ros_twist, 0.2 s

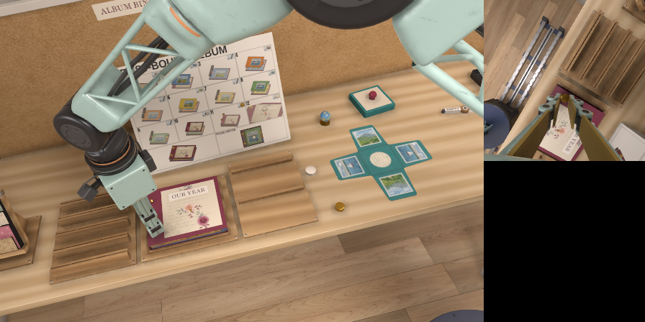R 829 -443 59, 0 0 -100, 40 -92 0, 20. Base. Camera 634 46 778, -5 -65 -76, -98 19 -11

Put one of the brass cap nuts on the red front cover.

twist: {linear: {x: -0.002, y: 0.011, z: 0.000}, angular: {x: -0.01, y: -0.01, z: -1.54}}
gripper: {position: 0.000}
cmd_vel: {linear: {x: 0.000, y: 0.000}, angular: {z: 0.00}}
